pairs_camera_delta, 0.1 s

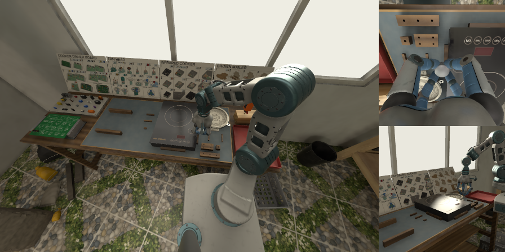R 70 27 755, 0 57 82, -62 -65 45, 22, tips 0 -20 155, 20 0 155, 0 21 156, -20 0 155. Base. Head 3 55. Camera 763, 0 -57 -82

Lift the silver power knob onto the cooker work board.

position x=+45 y=+21 z=-16 rotation rx=-0.3 ry=+0.1 rz=-0.1 grip=-15 thumb thumb_x=+0 thumb_y=+25 thumb_z=-15 index index_x=-38 index_y=+0 index_z=-28 middle middle_x=+0 middle_y=-39 middle_z=-29 ring ring_x=+38 ring_y=+0 ring_z=-28 | base forward=+0 left=+0 turn_left=+0.0 | head pan=-0.1 tilt=-0.1
